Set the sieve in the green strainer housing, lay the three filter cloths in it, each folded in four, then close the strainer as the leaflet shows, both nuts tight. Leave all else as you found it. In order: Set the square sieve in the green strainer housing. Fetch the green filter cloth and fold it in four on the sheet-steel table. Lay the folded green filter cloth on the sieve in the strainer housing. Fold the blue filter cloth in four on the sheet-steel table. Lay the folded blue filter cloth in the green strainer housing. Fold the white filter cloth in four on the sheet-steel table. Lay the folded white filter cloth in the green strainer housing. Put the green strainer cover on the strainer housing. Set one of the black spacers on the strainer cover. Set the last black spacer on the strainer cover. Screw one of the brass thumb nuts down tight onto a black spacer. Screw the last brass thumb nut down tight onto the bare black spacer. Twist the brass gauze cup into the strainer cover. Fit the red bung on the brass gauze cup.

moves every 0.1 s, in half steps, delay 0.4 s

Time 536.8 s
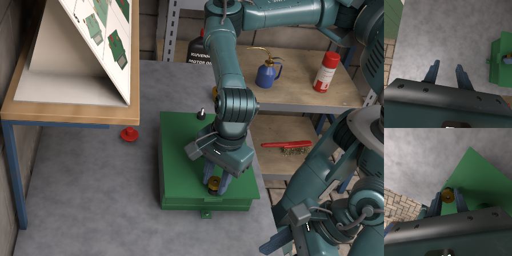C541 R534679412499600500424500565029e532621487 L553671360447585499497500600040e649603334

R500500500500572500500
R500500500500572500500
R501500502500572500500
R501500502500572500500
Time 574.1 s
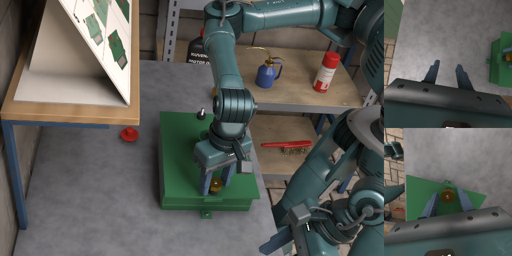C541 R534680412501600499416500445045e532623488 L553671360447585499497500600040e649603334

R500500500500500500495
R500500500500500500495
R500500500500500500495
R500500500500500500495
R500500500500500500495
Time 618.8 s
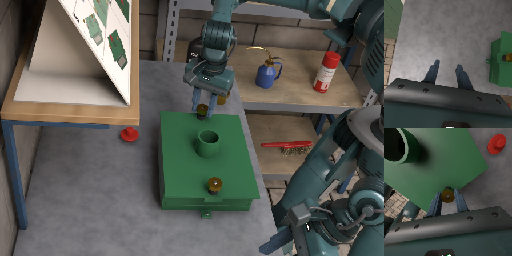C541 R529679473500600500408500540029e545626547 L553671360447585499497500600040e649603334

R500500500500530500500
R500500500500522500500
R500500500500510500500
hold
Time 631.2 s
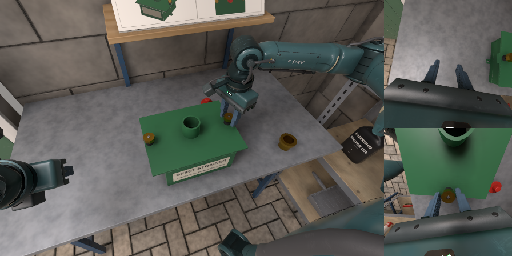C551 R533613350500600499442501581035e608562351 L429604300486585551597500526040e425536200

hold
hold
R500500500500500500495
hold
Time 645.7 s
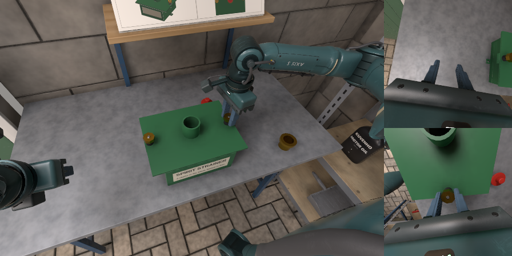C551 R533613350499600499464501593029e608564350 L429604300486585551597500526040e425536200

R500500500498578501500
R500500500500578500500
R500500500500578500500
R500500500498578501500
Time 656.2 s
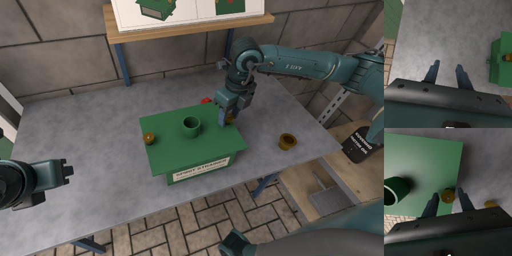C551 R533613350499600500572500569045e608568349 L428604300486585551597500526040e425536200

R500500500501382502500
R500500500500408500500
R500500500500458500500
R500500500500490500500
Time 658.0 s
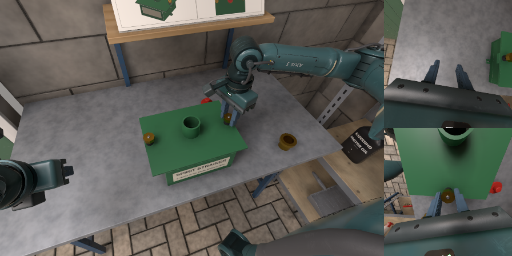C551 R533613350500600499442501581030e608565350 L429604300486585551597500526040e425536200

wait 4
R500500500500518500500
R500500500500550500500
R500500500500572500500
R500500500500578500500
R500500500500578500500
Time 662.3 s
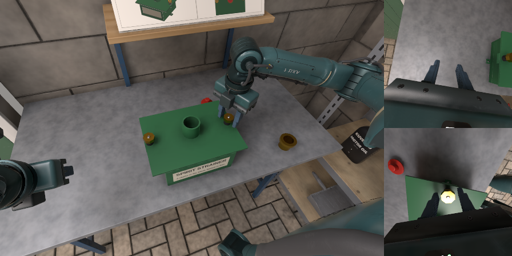C551 R533613350500600501577500436045e607572348 L429604300486585551597500526040e425536200

R500500500501384502500
R502500499501382502500
R500498500500382500500
R500500500500384500500
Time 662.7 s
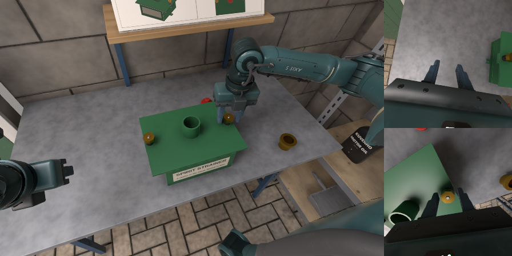C551 R533613350500600500598500520045e607569349 L429603300486585551597500526040e425536200

R499500498501382502500
R499500498501384502500
R500500500500384500500
R501500502502410499500
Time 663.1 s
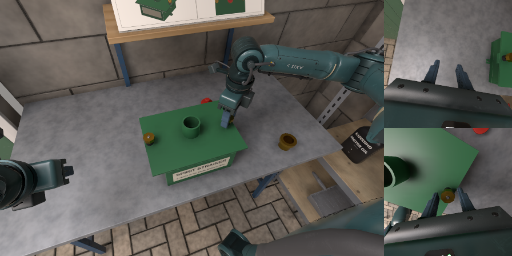C551 R533613350499600499546501589045e608567349 L429603300486585551597500526040e425536200

R500500500500456500500
hold
hold
hold
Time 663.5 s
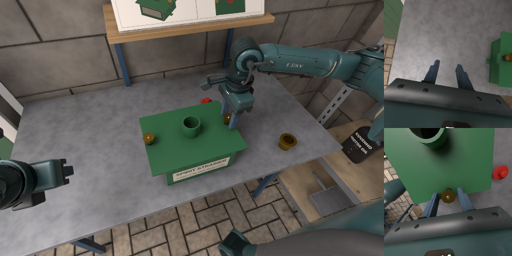C551 R533613350500600499459501591045e608566350 L429604300486585551597500526040e425536200

hold
R500500500500500500495
hold
R500500500500500500495
hold
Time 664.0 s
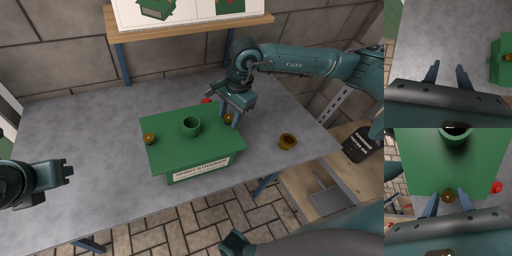C551 R533613350500600498442501582045e608565350 L429604300486585551597500526040e425536200

R500500500500500500495
hold
R500500500500500500495
hold
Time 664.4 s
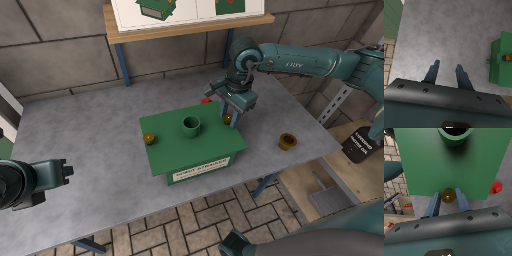C551 R533613350500600498442501582037e608565350 L429604300486585551597500526040e425536200

R500500500500500500495
hold
hold
hold
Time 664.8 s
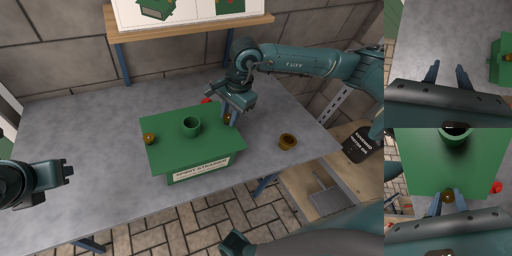C551 R533613350500600498442501582029e608565350 L429604300486585551597500526040e425536200

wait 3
R500500500500518500500
R500500500500550500500
R500500500500572500500
R500500500500578500500
R500500500500576500500
R500500500500578500500
R500500500499580498500
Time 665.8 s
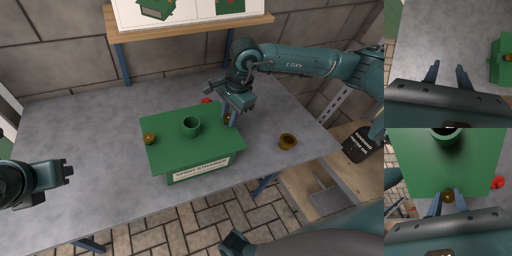C551 R533613350500600499457501590029e608566350 L429604300486585551597500526040e425536200

R500500500500486500500
R500500500500452500495
hold
R500500500498502501495
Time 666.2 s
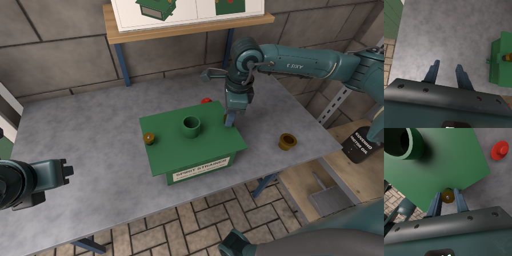C551 R533613350499600500515501599030e608567349 L429604300486585551597500526040e425536200

hold
R500500500500500500516
hold
hold
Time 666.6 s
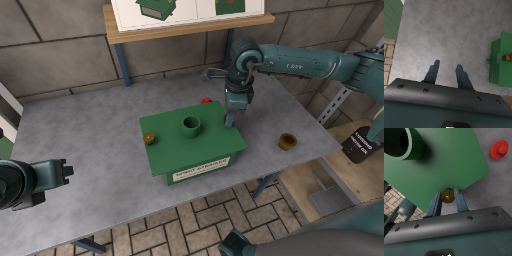C551 R533613350500600500508500600030e608567349 L429604300486585551597500526040e425536200

hold
hold
hold
R500500500500474500500
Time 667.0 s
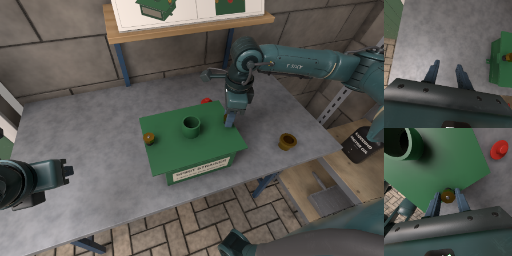C551 R533613350499600500508500600034e608567349 L429604300486585551597500526040e425536200

R500500500500430500500
R500500500500402500500
R500500500503392501500
R500500500503390501500
R500500500500416500500
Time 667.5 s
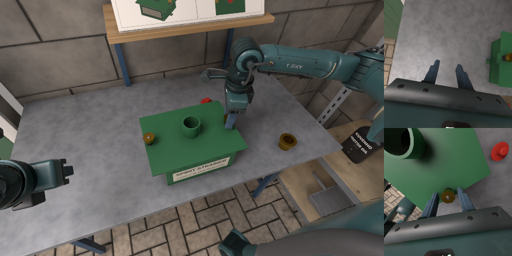C551 R533613350499600499500501600045e608566350 L429604300486585551597500526040e425536200

R501500502500460500500
R501500502500490500500
hold
hold
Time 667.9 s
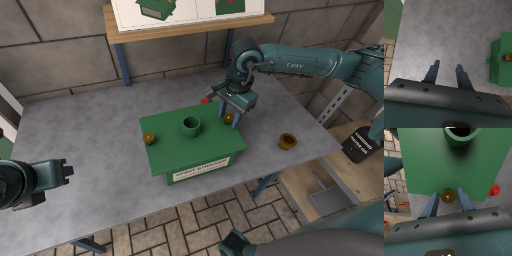C551 R533613350500600500429500570045e608565350 L429604300486585551597500526040e425536200

hold
R500500500500500500495
hold
hold
R500500500500500500495
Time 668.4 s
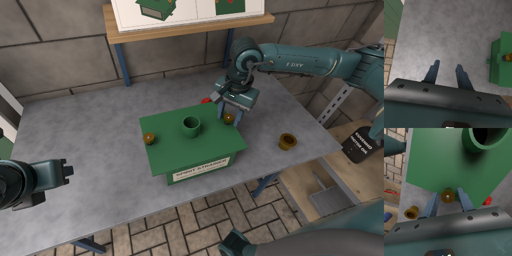C551 R533613350500600499418500557045e608565350 L429604300486585551597500526040e425536200

hold
R500500500500500500495
hold
R500500500500500500495
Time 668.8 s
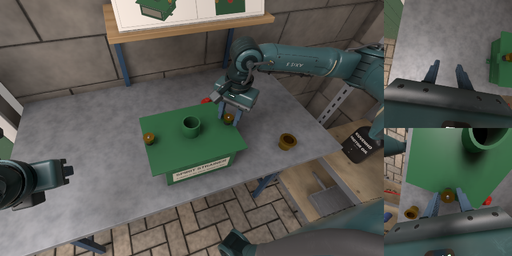C551 R533613350500600499418500557036e608565350 L429604300486585551597500526040e425536200

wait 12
R500500500500506500500
R500500500500514500500
R500500500500520500500
R500500500500522500500
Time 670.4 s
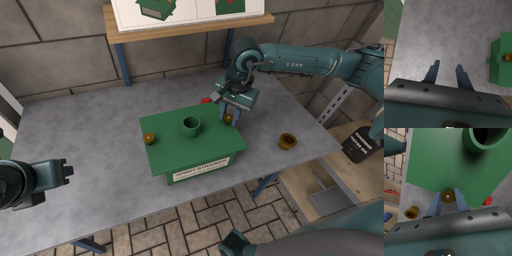C551 R533613350500600499418501557031e608565350 L429604300486585551597500526040e425536200

R500500500500522500500
R500500500500520500505
R500500500500520500500
R500500500500520500500
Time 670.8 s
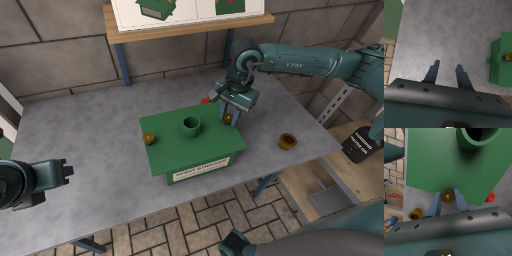C551 R533613350500600499425501566031e608565350 L429604300486585551597500526040e425536200

R499500498500522500505
R500500500500524500500
R500500500500522500500
R500500500500516500505
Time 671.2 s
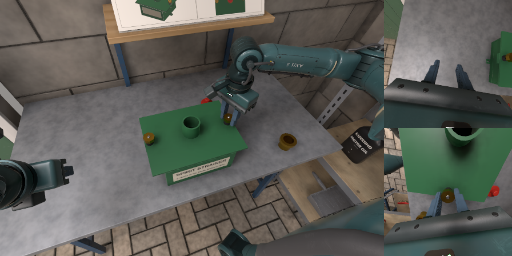C551 R533613350500600499436500577030e608565350 L429604300486585551597500526040e425536200

R500500500500512500500
R500500500500510500500
R500500500500508500500
R500500500500498500500
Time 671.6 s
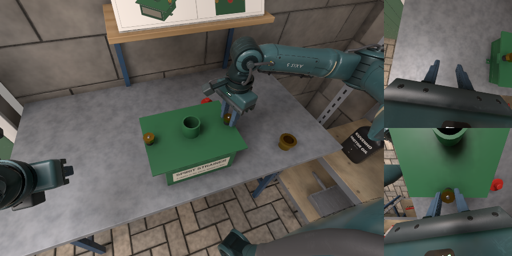C551 R533613350500600499447500585031e608565350 L428604300486585551597500526040e425536200

hold
hold
hold
hold
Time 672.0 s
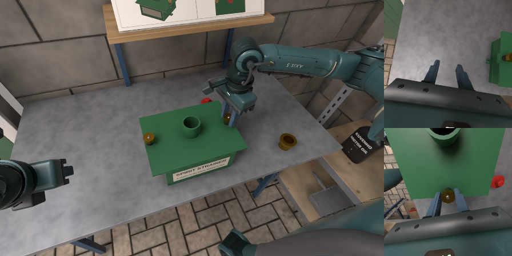C551 R533613350500600500453500588031e608566350 L429604300486585551597500526040e425536200

R500500500500500500515
hold
hold
hold
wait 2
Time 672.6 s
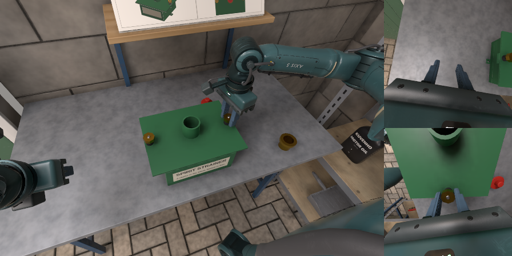C551 R533613350500600500451500587031e608566350 L429604300486585551597500526040e425536200

R500500500500472500500
R500500500500424500500
R500500500500420500500
R500500500500460500500
hold
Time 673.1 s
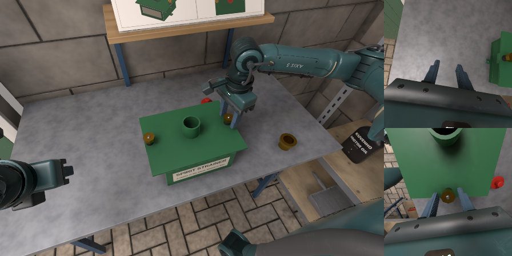C551 R533613350500600500451500587046e608565350 L429604300486585551597500526040e425536200

hold
R500500500500500500500
hold
hold
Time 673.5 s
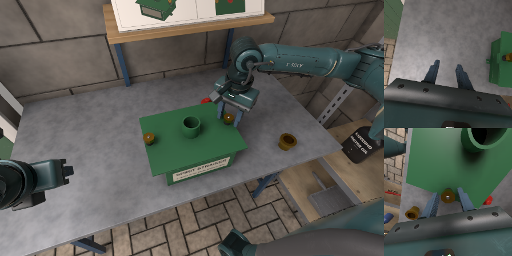C551 R533613350500600499418500557046e608565350 L429604300486585551597500526040e425536200

R500500500500500500460
R500500500500500500460
R500500500500500500460
hold
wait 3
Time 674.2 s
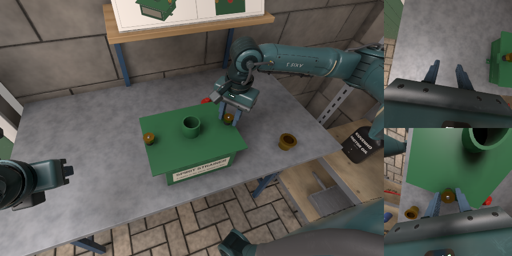C551 R533613350500600499418500557036e608565350 L429604300486585551597500526040e425536200

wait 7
R500500500500504500500
R500500500500514500500
R500500500500520500500
R500500500500522500500
R500500500500522500500
R500500500500520500500
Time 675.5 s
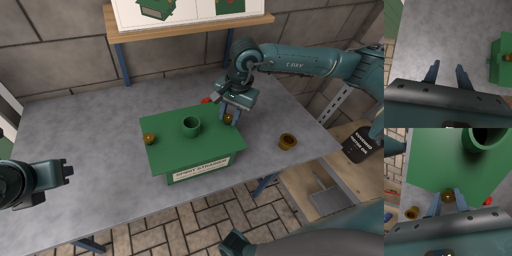C551 R533613350500600499418501558031e608565350 L429604300486585551597500526040e425536200

R500500500500520500500
R500500500500520500500
R500500500500524500500
R500500500500522500500
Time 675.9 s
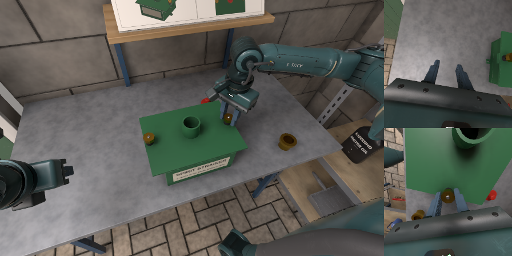C551 R533613350500600499429500570030e608565350 L429604300486585551597500526040e425536200

R500500500500514500500
R500500500500512500500
R500500500500512500500
R500500500500510500500
